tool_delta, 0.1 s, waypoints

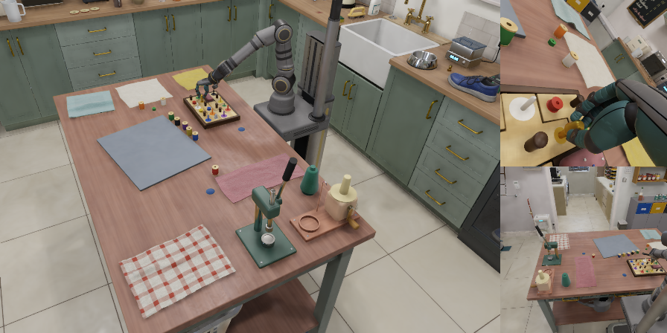R -211 1018 1736, -11 99 5, -91 -13 39, 9, tips 13 28 104, 20 49 105, 5 50 105. Base. Camera 1084, 2 65 76, 100 -4 0

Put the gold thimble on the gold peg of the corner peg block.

R501500503502497500491t500504499i499497500m500497499 B500501500
